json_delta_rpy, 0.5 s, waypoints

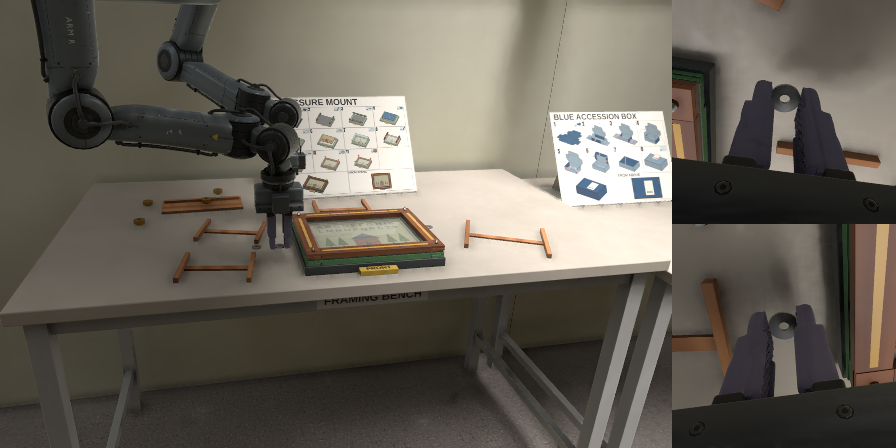R 272 -28 47, 0 0 -100, 86 50 0, 20. L 197 188 63, 1 0 -100, -48 88 0, 20. Base. Camera 680 -946 485, -28 89 -37, 95 31 3

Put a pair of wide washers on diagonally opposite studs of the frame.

{"right": {"position": {"x": 25.0, "y": -5.0, "z": 50.3}, "rotation": {"roll": 0.0, "pitch": 0.6, "yaw": 20.4}, "grip": 0.11}, "left": {"position": {"x": 89.8, "y": 19.4, "z": 34.4}, "rotation": {"roll": 0.0, "pitch": 0.4, "yaw": -32.1}, "grip": 0.11}, "base": {"forward": 0.0, "left": -0.1, "turn_left": 0.0}}
